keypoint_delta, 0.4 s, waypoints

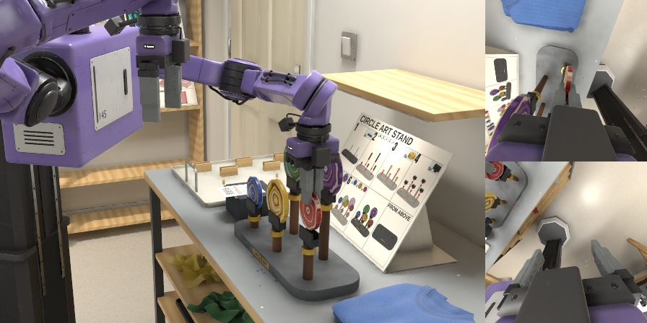R -134 236 1047, 0 100 0, -23 0 -97, 94. L 137 454 1201, 0 100 0, -93 0 -38, 9. Base. Camera 665, 0 30 95, 100 0 0

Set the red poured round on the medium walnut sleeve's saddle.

R500500500 L499507500508500503492500496 B500500500
